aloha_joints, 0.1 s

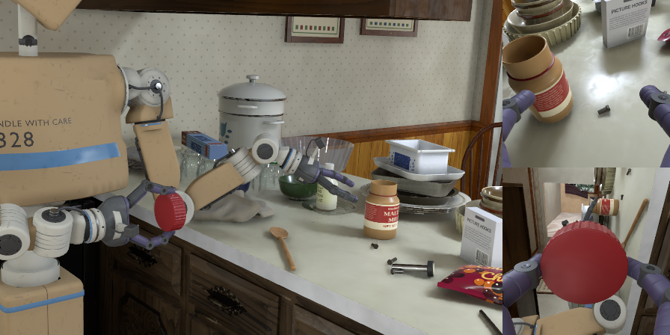R joints 72 18 -110 90 20 18 -109, 370 129 168, 0 100 0, 0 0 -100, 64, tips 0 -42 145, 0 39 146. L joints 13 2 64 121 -21 -64 87, 341 680 138, 60 69 -40, 72 -69 -9, 99, tips 0 59 146, 0 -57 146. Torso joints 564. Camera 1432 -561 527, -75 63 -21, 64 77 4
[0.232, 0.040, 1.116, 2.120, -0.367, -1.116, 1.526, 0.79, 0.000, 0.059, 0.146, 0.000, -0.057, 0.146, 1.255, 0.307, -1.923, 1.568, 0.355, 0.314, -1.899, 0.51, 0.000, -0.042, 0.145, 0.000, 0.039, 0.146, 0.564]

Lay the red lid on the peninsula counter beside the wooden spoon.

[0.379, 0.107, 1.369, 2.101, -1.085, -1.180, 1.921, 0.80, 0.000, 0.059, 0.146, 0.000, -0.058, 0.146, 1.255, 0.307, -1.923, 1.568, 0.356, 0.314, -1.899, 0.39, 0.000, 0.000, 0.131, 0.000, -0.022, 0.114, 0.564]
